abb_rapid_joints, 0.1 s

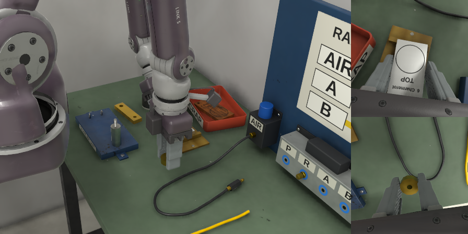R joints -23 23 58 88 2 11 -160, 347 -63 872, 0 1 -100, 2 -100 -1, 30. L joints 11 64 27 82 81 40 12, 451 124 818, 12 -62 -77, -98 -19 0, 56. Torso joints 798. Base. Camera 44 -676 1424, 38 74 -55, 90 -44 3
T_ROB_R: MoveAbsJ [-23.5,23.5,58.1,87.6,1.7,10.6,-159.6], vmax, fine, tool0;
T_ROB_R: g_MoveTo 30.3;
T_ROB_L: MoveAbsJ [11.5,63.7,26.7,82.2,80.5,39.9,11.6], vmax, fine, tool0;
T_ROB_L: g_MoveTo 56.2;
Set_torso [797.7];
Set_base [0.0,0.0,0.0];

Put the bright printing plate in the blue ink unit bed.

T_ROB_R: g_MoveTo 0.0;
T_ROB_L: MoveAbsJ [11.4,63.2,26.6,82.6,80.3,40.0,11.9], vmax, fine, tool0;
T_ROB_L: g_MoveTo 46.1;
Set_base [0.1,0.0,0.0];
